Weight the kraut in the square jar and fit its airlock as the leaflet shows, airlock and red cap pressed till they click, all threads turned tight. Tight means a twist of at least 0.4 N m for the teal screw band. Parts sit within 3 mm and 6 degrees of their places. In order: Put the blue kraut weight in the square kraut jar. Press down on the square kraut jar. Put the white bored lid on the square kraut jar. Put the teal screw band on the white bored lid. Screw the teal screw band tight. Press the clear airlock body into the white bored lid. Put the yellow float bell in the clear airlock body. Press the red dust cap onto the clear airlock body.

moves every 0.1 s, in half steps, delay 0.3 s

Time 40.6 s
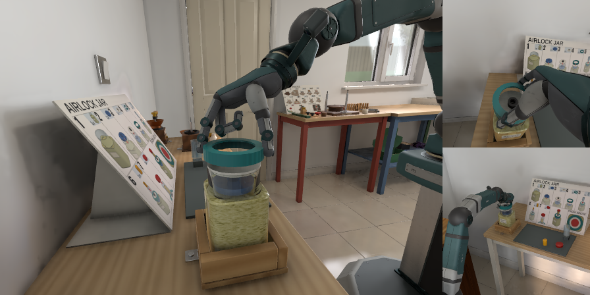C517 R508519323485585449404500528062t516494625i516596626m506545563e626460374

R498524500
R498516500
R500508500
hold
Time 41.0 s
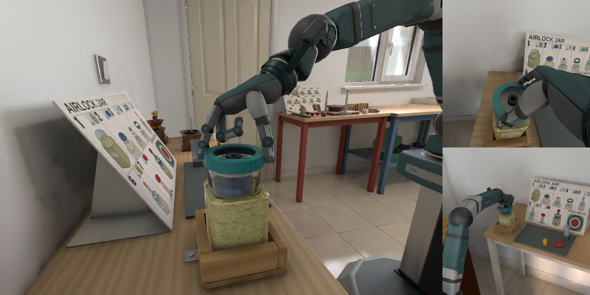C517 R508522323486585449404501528062t516494625i516596626m506545563e626460374

hold
R502502502477516509500
R505504505458530516500
R505502505467522511500
hold
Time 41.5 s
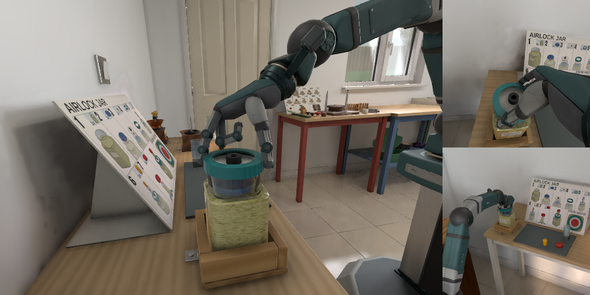C517 R508524323486585449404501528062t516494625i516596626m506545563e625461373

hold
R500500502502500500500t500508501i499491501
R498498500504498499500t500503501i500497501
R498498500504498499500t500499500i500501500
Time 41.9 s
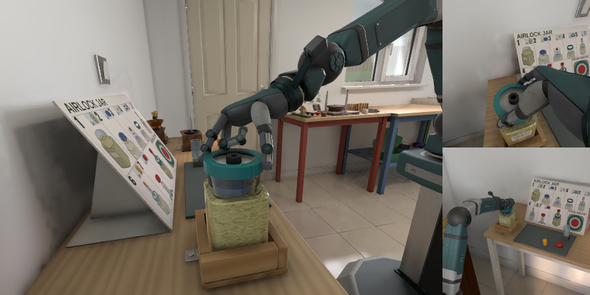C517 R508524323472571436409501541061t515494625i516596626m506545563e628458375

R500498500506496497500t500497500i501503500
R498496500517490493500t500496499i501505499
R497494496529480490500t500495499i500508498m500499505
R495492495543468488500m500498507
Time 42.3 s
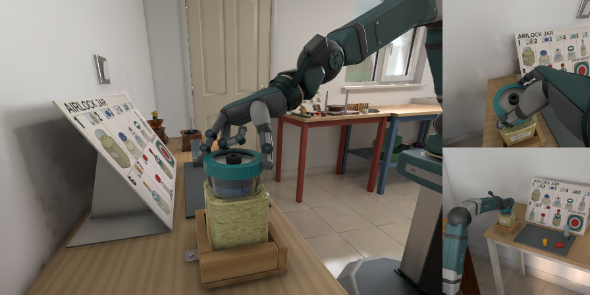C517 R508523323473573437408500539064t516492624i516597626m506545563e628459375

R495488495551456489500i499504499m500498508
R497492492556446494500m500500506
R499496490557436500500m500501504
R499498490557428506500
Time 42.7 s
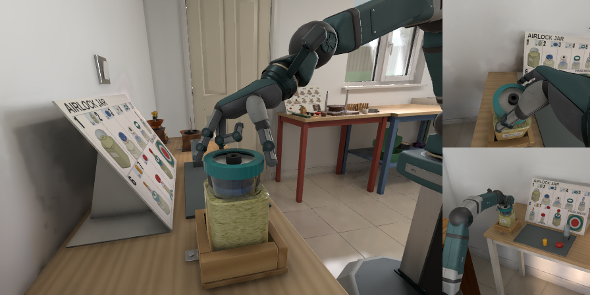C517 R507523323487586451403500526071t516488623i516605624m506544567e625461373

R501498490557422514500m500500502
R505500491554420525500
R507502493551422531500
R509502495546428540500
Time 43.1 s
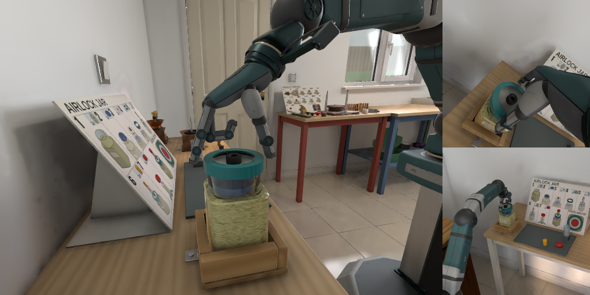C517 R507522323502599490402500478072t516487623i515606624m506544573e617469369

R510504497541434547500
R510506499535444549500
R508510499531456550500
R506512499523468545500
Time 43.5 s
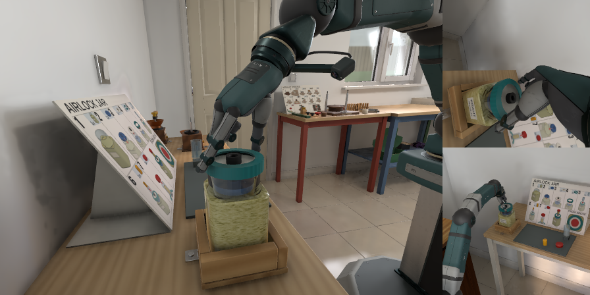C517 R508522323469592525436499423072t516487623i515606624m506543574e623464369

R506508501515478536500
R502504502509488521500
hold
hold
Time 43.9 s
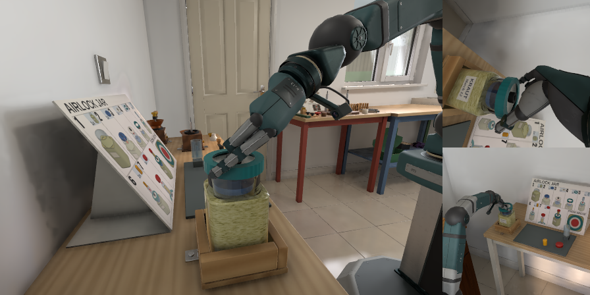C517 R508523323432568527463500407072t516487623i515606624m506543574e630459371

hold
hold
R500500500500502498500t500510502i500490502
R500500500497502496500
R500498500497502496500i500491501
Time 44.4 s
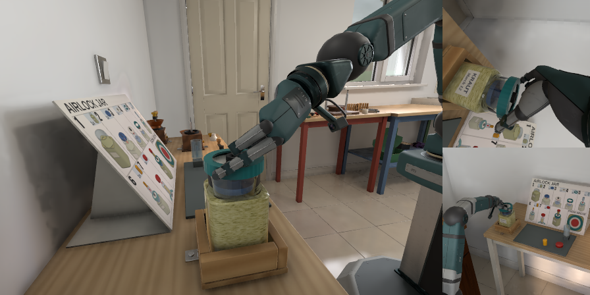C517 R508524323427563527466500406072t516487623i515606624m506543574e630458371

R500498500497504492500t500502500i500499500
R498498500493510483500t500506501i500495501m500500499
R496496501487518469500t500511502i500491502m500500497
R492496501478530459500t501514502i500487502
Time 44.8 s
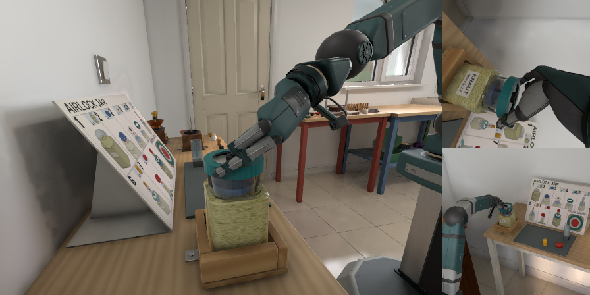C517 R508524323429565527464500407062t515494624i515598625m506543574e630458371

R492496501471540454500m500500497
R490496501465552453500t501514502i500487502m500500497
R490496503461562453500m500500497
R493498505454572458500m500500497
